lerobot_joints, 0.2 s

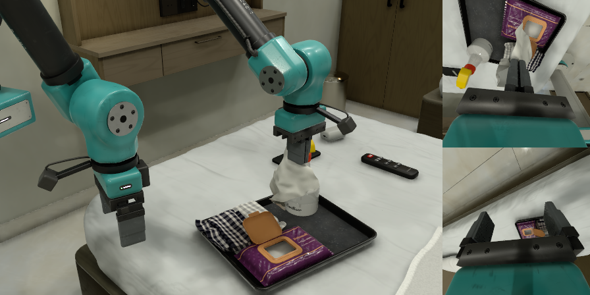R joints -21 60 111 -50 25 17, 573 0 734, 0 0 -100, -80 60 0, 94. L joints 6 65 69 -28 48 166, 768 329 738, -1 0 -100, -45 -89 0, 2. Camera 999 -498 1170, -40 81 -44, 90 43 -2
{"right_j1.pos": -21.3, "right_j2.pos": 60.0, "right_j3.pos": 111.2, "right_j4.pos": -50.0, "right_j5.pos": 24.6, "right_j6.pos": 16.6, "right_grip.pos": 100, "left_j1.pos": 5.9, "left_j2.pos": 64.5, "left_j3.pos": 69.0, "left_j4.pos": -27.7, "left_j5.pos": 48.1, "left_j6.pos": 166.3, "left_grip.pos": 2}

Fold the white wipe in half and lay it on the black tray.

{"right_j1.pos": -21.4, "right_j2.pos": 60.0, "right_j3.pos": 111.2, "right_j4.pos": -50.0, "right_j5.pos": 24.6, "right_j6.pos": 16.6, "right_grip.pos": 100, "left_j1.pos": 5.9, "left_j2.pos": 64.5, "left_j3.pos": 69.1, "left_j4.pos": -27.7, "left_j5.pos": 48.1, "left_j6.pos": 166.3, "left_grip.pos": 2}
